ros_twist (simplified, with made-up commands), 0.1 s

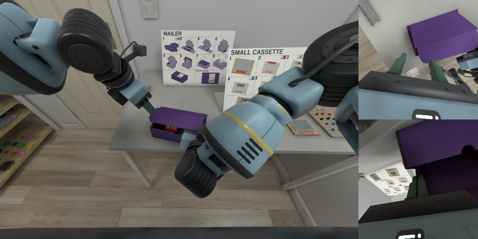R 491 -87 100, 90 -25 -35, 27 96 3, 2. L 507 108 195, 32 -19 -93, -68 -72 -9, 60. Base. Camera 216 0 452, 67 0 -74, 0 -100 0

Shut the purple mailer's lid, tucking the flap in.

right_twist: {linear: {x: 0.000, y: 0.000, z: 0.000}, angular: {x: 0.00, y: 0.00, z: 0.00}}
right_gripper: {position: 0.001}
left_twist: {linear: {x: 0.023, y: -0.154, z: -0.006}, angular: {x: -0.02, y: 0.50, z: -0.63}}
left_gripper: {position: 0.080}
cmd_vel: {linear: {x: 0.000, y: 0.000}, angular: {z: 0.00}}
